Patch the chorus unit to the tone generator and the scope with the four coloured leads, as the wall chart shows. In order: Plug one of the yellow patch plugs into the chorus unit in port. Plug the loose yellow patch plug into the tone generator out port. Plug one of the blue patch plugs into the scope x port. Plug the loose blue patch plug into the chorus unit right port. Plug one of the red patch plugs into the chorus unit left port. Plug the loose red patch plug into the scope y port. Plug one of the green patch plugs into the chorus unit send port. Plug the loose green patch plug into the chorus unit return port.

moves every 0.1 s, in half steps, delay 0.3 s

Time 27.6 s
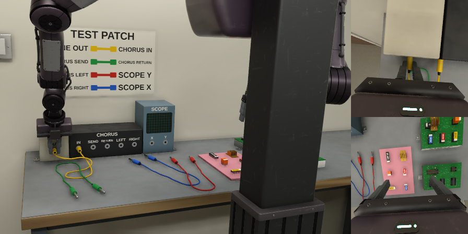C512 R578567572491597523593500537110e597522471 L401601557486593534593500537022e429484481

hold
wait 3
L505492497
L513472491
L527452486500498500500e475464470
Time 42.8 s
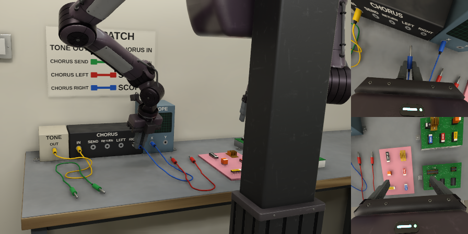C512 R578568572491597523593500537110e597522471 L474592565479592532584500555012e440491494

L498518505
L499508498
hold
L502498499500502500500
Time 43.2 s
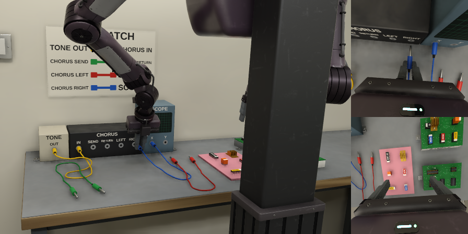C512 R578568572491597523593500537110e597522471 L473600574486593535593500537012e444491499

L500498500
hold
hold
hold
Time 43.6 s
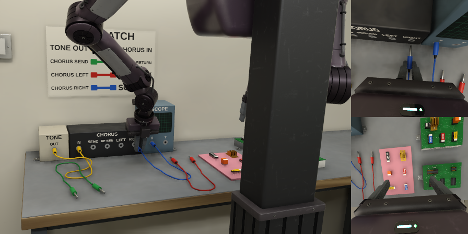C512 R578567572491597523593500537110e597522471 L473600574486593535593500536012e444492499

L498498505503498501500
L496498513
L493498517
L491498518
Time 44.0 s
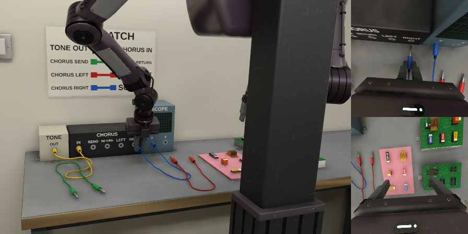C512 R578568572491597523593500537110e597522471 L473600575486592536593500537012e444492499

L491498518
L494498519
L492498520
L491496523
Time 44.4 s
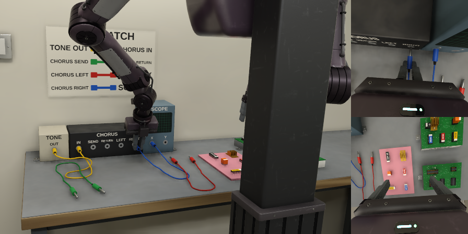C512 R578568572491597523593500537110e597522471 L471600579486592536593500537012e446492501

L489496526
L489496526
L486496530
L485496532
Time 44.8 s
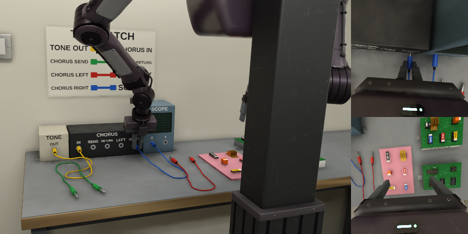C512 R578567572491597523593500537110e597522471 L470601581486593534593500536012e449492503

L489496526
L490496523
hold
L492496520505498502500
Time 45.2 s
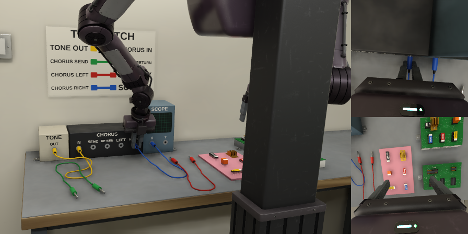C512 R578568572491597523593500537110e597522472 L469601584487593534593500536012e450492505

hold
hold
L496496509e494494501
L499496498
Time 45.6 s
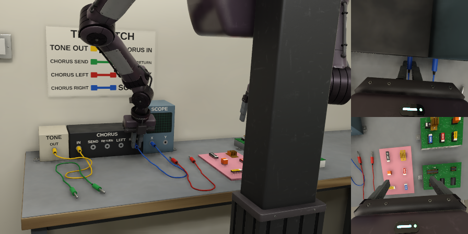C512 R578567572491597523593500537110e597522472 L469601584486593533593501537012e451493505

L501496497
hold
hold
L501496497503500501524
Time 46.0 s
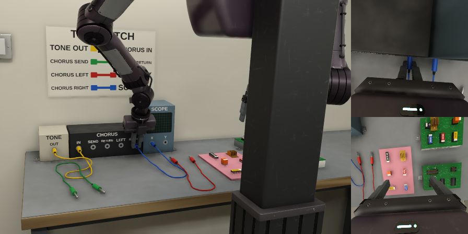C512 R578568573491597523593500537110e597523472 L469601584486593535593500537012e450492505

hold
hold
hold
hold
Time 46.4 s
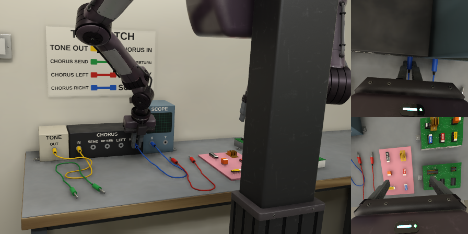C512 R578568572491597523593500537110e597522471 L469601584486592536593500537012e449492504

hold
hold
hold
hold
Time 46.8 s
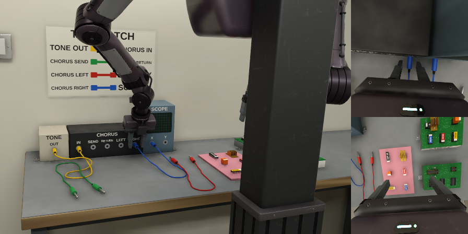C512 R578568572491597523593500537110e597522471 L469600584486592536593500537036e449492504

hold
L503496496
L508476489
L518458479
L546456467500498500500
L574466457e497498499
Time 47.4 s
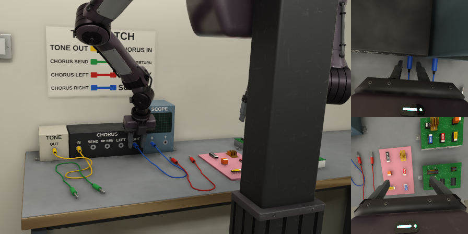C512 R578568572491597523593500537110e597522471 L469600584486592536593500537036e449492504

L594480455499498498500
L600492459500498500500
L605500459500496500500
L601504461e547530516
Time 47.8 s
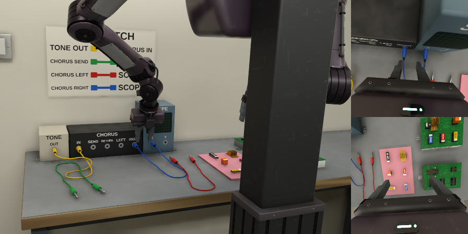C512 R578567572491597523593500537110e597522471 L481591576486592536593500538036e445491502

L584514467e544526515
L560524476e540522511
L533526485
L511518494
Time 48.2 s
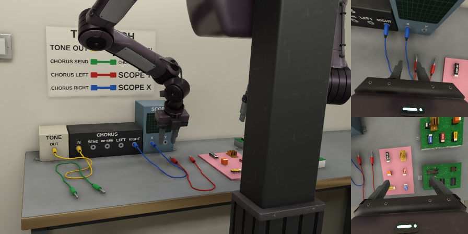C512 R578568572491597523593500537110e597523471 L504592568485592536592499540036e454497504

L499512498
L498506496
L499502498500498500500
hold
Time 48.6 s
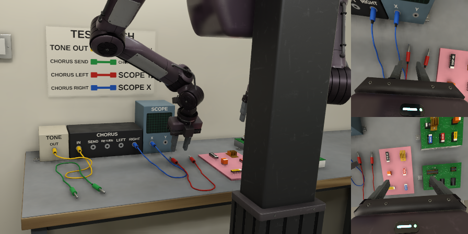C512 R578568572491597523593500537110e597522471 L510596566485592536592500540036e458499505

L501498497500500500500
hold
L499502498500500500494
L496518505
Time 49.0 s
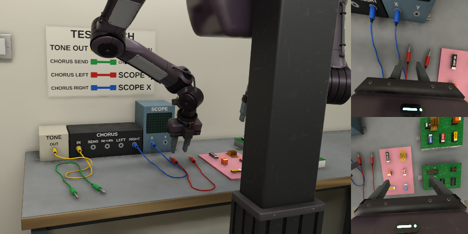C512 R578568572491597523593500537110e597522471 L509598566485592535591500540036e458500505

L494534510499502498500
L494540514
L494540514
L496530509
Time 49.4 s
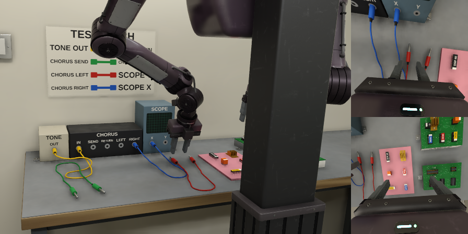C512 R578568572491597523593500537110e597522471 L509600566485592535592500540036e460500505

L497516504500500500500
L500508500
hold
L499500498
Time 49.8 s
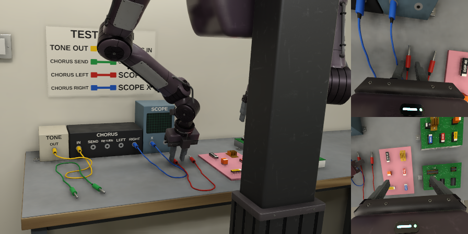C512 R578568572491597523593500537110e597522471 L508608569485593535592500540030e464502506

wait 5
L499498498
hold
hold
L499498498500500500470
hold
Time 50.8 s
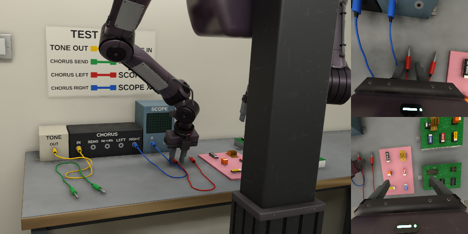C512 R578568572491597523593500537110e597522471 L508609569486593534592500540030e464502506

hold
hold
hold
hold
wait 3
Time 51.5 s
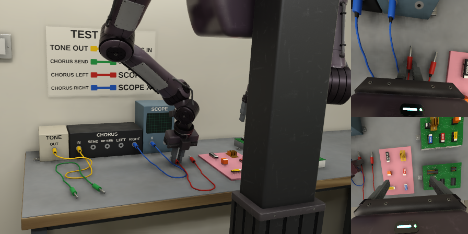C512 R578568572491597523593500537110e597522471 L508609570486593534592500540013e464502506

hold
L501472497e489486506
L496444497e473478505
L480422497e455472496
L461416494498502501500e442470488
L429436490e432466477
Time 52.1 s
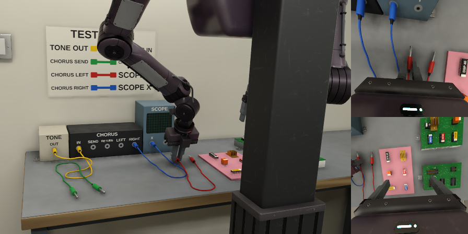C512 R578568572491597523593500537110e597522471 L508605569486593535592499539013e463501506

L400468485500502500500e428464465
L386486485e429460458
L384494486500502500500
L388502488
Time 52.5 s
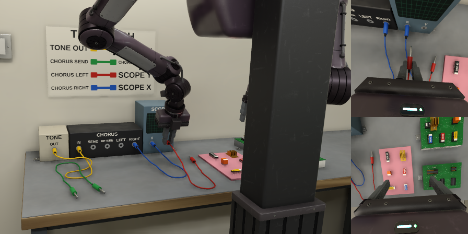C512 R579568572491597523593500537110e597523471 L493590568486593534592500538013e446492501

L394514492501502502500
L421534505e489492488
L450548517
L478540518
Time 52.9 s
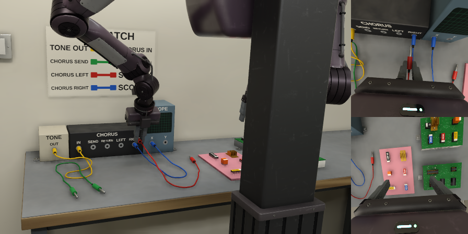C512 R578567572491597523593500537110e597522471 L468591565486593535593500537013e435486491

L494526510
L500510504
L500504500
hold
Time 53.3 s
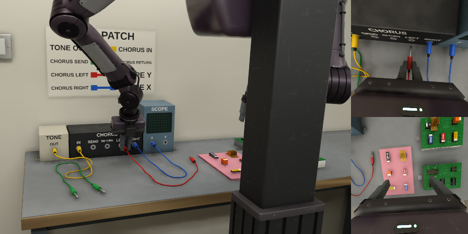C512 R578568572491597523593500537110e597522471 L461599569486593535593500537013e437488493

hold
L502498499500502500500
hold
hold
